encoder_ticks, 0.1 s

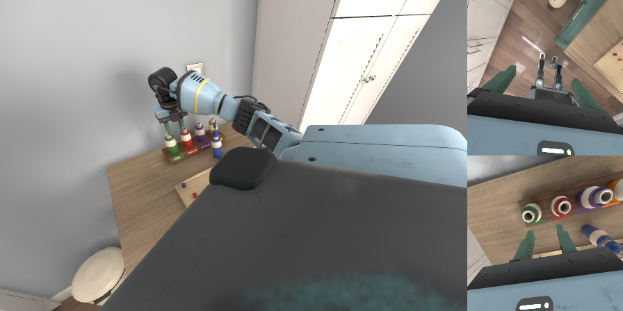R joints 87 47 -55 67 -116 99 36, 591 -453 1042, 13 -7 -99, -41 -91 1, 44. L joints 125 33 -69 110 120 -113 87, 341 132 1274, 0 0 -100, 0 -100 0, 110. Torso joints 491. Base. Head -60 42. Camera 91 -72 1421, 37 -64 -67, -87 -50 0
3036,2586,1423,2806,732,3169,2461,44,3469,2418,1267,3295,3412,764,3035,110,491,0,0,2048,1364,2525

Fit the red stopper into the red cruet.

2960,2698,1451,2981,781,3172,2522,44,3469,2418,1268,3295,3412,764,3035,110,491,0,0,2048,1364,2525
